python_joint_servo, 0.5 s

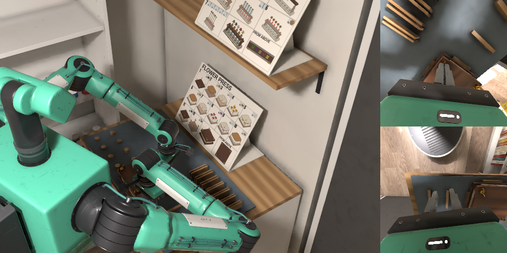R joints 52 28 -78 124 58 -102 98, 387 -59 127, 0 1 -100, 17 99 1, 30. L joints 91 11 -121 86 93 -59 -11, 578 10 86, 0 0 -100, -100 -8 0, 2. Torso joints 767. Base. Camera -385 -789 1366, 62 45 -64, 59 -81 0
right.servo_j([0.912, 0.497, -1.354, 2.170, 1.020, -1.774, 1.716])
right.gripper.move(0.030)
left.servo_j([1.590, 0.197, -2.113, 1.507, 1.630, -1.034, -0.199])
left.gripper.move(0.002)
torso.move(0.767)
base.move(0.000, 0.000, 0.000)

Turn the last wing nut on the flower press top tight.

right.servo_j([0.903, 0.499, -1.362, 2.162, 1.006, -1.763, 1.709])
left.servo_j([1.562, 0.199, -2.092, 1.492, 1.604, -1.048, -1.397])
left.gripper.move(0.000)
torso.move(0.774)
